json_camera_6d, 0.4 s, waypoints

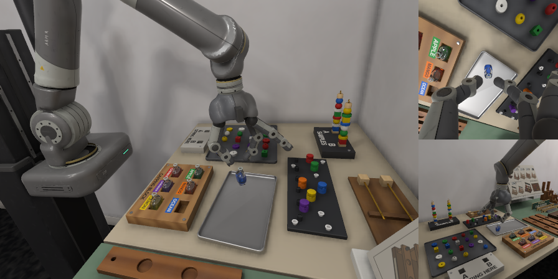R 76 43 592, 16 89 44, 97 -22 9, 22, tips 0 -24 175, 30 123 158, 0 22 178, -30 124 157. Base. Camera 391, -11 -90 -43
{"arm": {"position": [0.076, 0.043, 0.592], "rotation": [-0.178, -0.409, 0.895, 0.971, -0.222, 0.092], "gripper": 0.022, "thumb": [0.000, -0.024, 0.175], "index": [0.030, 0.123, 0.158], "middle": [0.000, 0.022, 0.178], "ring": [-0.030, 0.124, 0.157]}, "base": [0.000, 0.000, 0.000]}

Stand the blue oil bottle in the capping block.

{"arm": {"position": [0.079, 0.043, 0.591], "rotation": [-0.183, -0.407, 0.895, 0.968, -0.232, 0.092], "gripper": 0.022, "thumb": [0.000, -0.024, 0.175], "index": [0.030, 0.125, 0.157], "middle": [0.000, 0.022, 0.178], "ring": [-0.030, 0.124, 0.157]}, "base": [0.000, 0.000, 0.000]}
